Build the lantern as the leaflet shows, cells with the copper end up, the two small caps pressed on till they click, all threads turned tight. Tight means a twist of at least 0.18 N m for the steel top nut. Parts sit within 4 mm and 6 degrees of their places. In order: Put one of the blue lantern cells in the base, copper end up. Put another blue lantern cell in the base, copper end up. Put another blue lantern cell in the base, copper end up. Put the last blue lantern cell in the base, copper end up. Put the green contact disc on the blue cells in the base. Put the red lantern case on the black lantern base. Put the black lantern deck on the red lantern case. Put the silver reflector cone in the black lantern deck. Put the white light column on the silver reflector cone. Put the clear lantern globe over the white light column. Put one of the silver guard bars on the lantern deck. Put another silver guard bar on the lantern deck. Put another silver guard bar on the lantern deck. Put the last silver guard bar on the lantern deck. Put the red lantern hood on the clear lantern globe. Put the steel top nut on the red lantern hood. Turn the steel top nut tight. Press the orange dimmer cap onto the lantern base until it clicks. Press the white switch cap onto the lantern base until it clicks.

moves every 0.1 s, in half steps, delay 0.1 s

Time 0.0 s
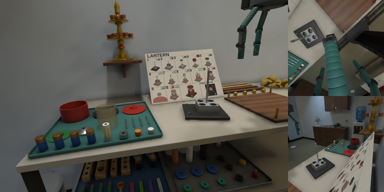C517 R588508364500600500599500511128e625394342

hold
B500503500
B500510500
B500521500
B499531500
B499541500
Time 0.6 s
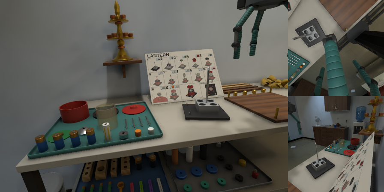C517 R581508364500600500599500511128e618394341

B500549500
B499556500
B499561500
B499565501
B499567501
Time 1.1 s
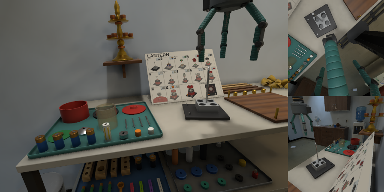C517 R550508359500600500599500511128e587394336

B499568500
B499567500
B499564500
B499560500
B499555500
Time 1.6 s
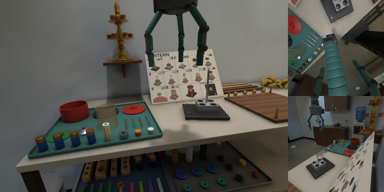C517 R514509354500600500599500511128e552394332

B499548500
B500539500
B500530500
B499519501
hold
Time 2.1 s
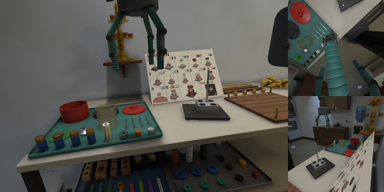C517 R495509352501600500599499511128e532394329

B501500504
B501498511
B499499522
B499501534
B501501544
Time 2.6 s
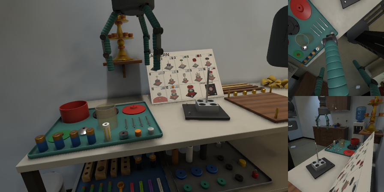C517 R491508345500600500598500517128e530394325

B501501553
B500500560
B500500567
B500500573
B500500577
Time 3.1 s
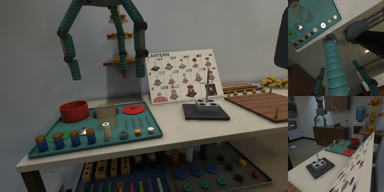C517 R479508319500600500592499540128e522394308

B500500579
B500500579
B500500578
B500500576
B500500573
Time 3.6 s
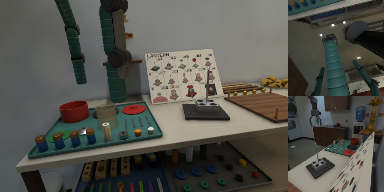C517 R474508283500600501576499565128e517394285

B500500568
B500500561
B500500552
B500500543
B500500534
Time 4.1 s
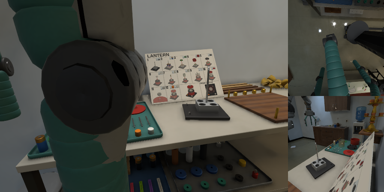C517 R477508255500600501559499581128e519394268

B500500524
B500500512
hold
hold
B500500500
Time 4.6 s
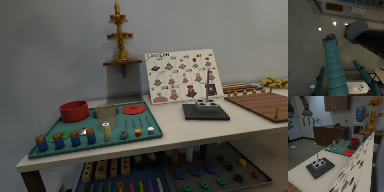C517 R478508252500600500557500582128e519394265

R495500503500502500500
R480498514500506500500
R461496532500512500500
R442496553500518500500
R428496575500522500500e457520530
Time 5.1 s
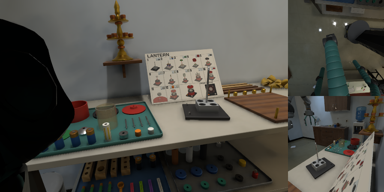C517 R470508258500600500563500577128e515396269

R421496597500528500500e451524539
R419494618500532500500e448528555
R421494643501536502500e449532570
R432496665501538502500e454536584
R447496676501540502500e461540591
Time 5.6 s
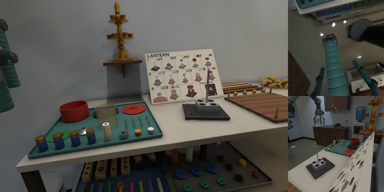C517 R450506292501600500584499554128e501404285

R467496679501540502500e470542594
R486498676501538502500e482542593
R502500667502534503500e492536591
R514502649502530503500e500532583
R522500626501526502500e506530569
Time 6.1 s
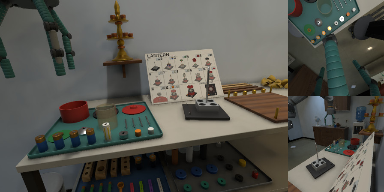C517 R447506338501600499597499523128e496415311

R523500596501522502500e508526553
R519502565501516502500e508518536
R511502536503508500500e504510517
R502500513503502500500
R500500500
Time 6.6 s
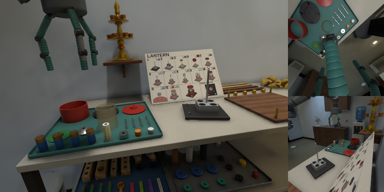C517 R451506354500600500599500511128e497419320

hold
hold
R500502500
R500510500e500510500
R500524500e500526500
R500540500e500538500
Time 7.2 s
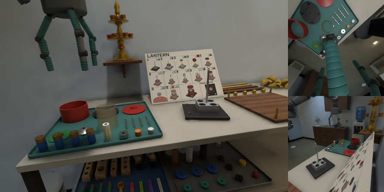C517 R451508354500600500599500511128e497422319

R500550500e498544501
R500552500e498546501
R500548500e500546500
R500542500e500544500
R500542500e500544500
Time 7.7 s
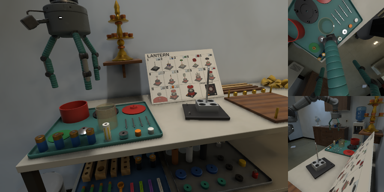C517 R451521354500600500599500511128e497434319

R500544500e500544500
R500540500e500542500
R500526500e502534499
hold
hold
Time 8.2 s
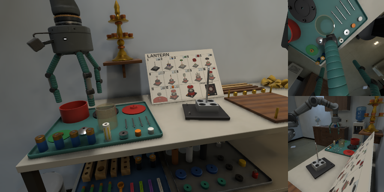C517 R451531354500600500599500511128e497443319

hold
hold
hold
R500508500500504500460
R498518501500510500460
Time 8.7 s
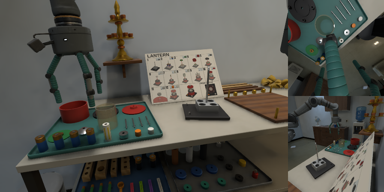C517 R451530354500600500599500511128e497443319

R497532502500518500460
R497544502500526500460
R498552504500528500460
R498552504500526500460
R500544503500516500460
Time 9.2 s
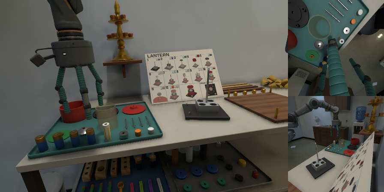C517 R450541355501600500600499490095e495450321

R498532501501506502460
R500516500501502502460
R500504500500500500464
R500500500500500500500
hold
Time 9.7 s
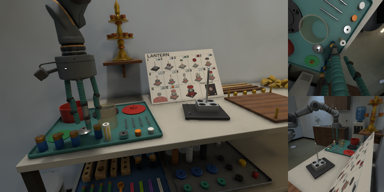C517 R450547355500600500599500485050e494452321

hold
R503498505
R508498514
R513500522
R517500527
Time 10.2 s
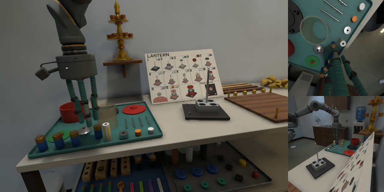C517 R451547357500600500599500485036e495452323

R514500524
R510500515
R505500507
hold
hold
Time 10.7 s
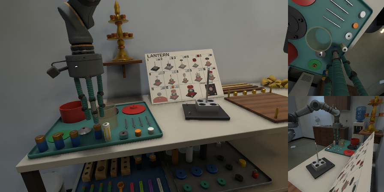C517 R454547361500600500599500485036e496452325

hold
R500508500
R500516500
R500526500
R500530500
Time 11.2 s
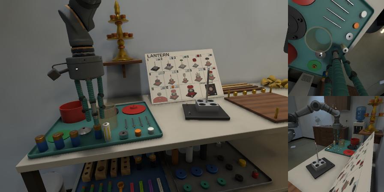C517 R454551361500600500599500485036e496454325

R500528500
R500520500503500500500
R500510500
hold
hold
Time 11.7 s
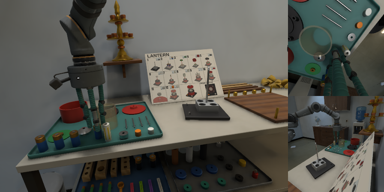C517 R454554361500600501599500485036e495456325

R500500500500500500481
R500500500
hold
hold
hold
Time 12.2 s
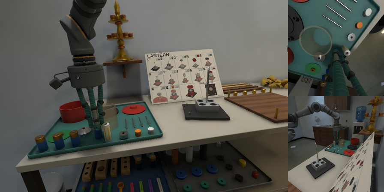C517 R454554361500600501599500485025e495456325

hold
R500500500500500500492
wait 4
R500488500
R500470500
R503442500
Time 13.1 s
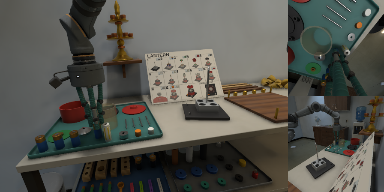C517 R454551361500600501599500485025e496454325

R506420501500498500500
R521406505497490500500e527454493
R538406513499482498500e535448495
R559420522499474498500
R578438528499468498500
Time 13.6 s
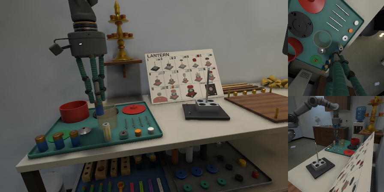C517 R462529364499600501600501497025e504440323

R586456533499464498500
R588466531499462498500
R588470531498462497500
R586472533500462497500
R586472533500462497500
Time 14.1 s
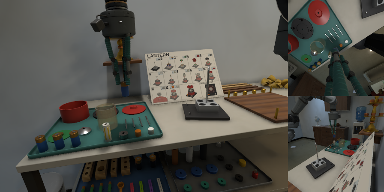C517 R485519373499600501595500532025e518429325

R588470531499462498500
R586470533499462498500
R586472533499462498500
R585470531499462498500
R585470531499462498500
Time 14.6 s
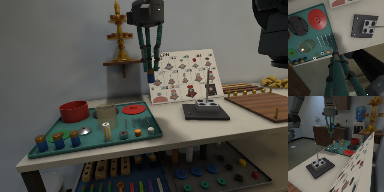C517 R508510381499600501577500563025e530422327

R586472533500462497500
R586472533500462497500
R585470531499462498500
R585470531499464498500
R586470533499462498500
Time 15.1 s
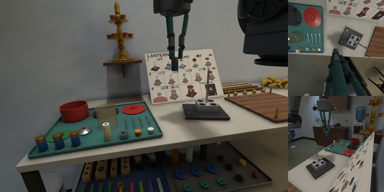C517 R531502390500600500551500586025e541419331

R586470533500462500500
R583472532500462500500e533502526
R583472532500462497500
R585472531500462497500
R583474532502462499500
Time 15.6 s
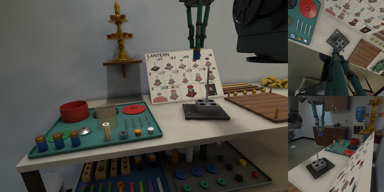C517 R557493399500600500514500599025e550418339

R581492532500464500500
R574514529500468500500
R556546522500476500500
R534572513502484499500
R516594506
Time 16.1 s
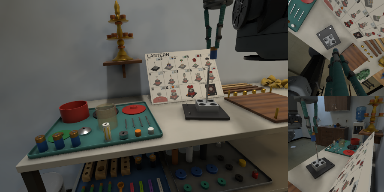C517 R572502405499600500491500600025e559421347

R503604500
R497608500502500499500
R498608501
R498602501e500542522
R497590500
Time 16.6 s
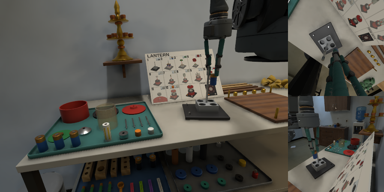C517 R572533405500600500490500600025e560429354

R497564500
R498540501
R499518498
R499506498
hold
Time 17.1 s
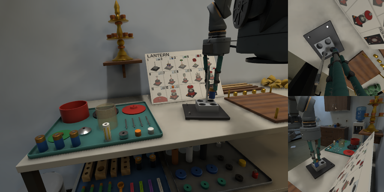C517 R572541405500600501490499600025e560434357

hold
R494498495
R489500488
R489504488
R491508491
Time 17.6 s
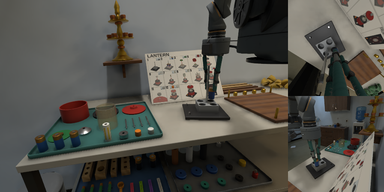C517 R570541403500600501490499600025e559433355

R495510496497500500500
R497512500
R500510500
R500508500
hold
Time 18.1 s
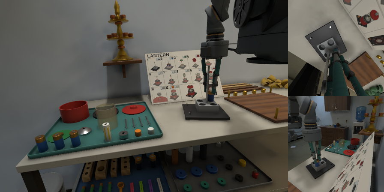C517 R570544403500600500491500600025e559434356

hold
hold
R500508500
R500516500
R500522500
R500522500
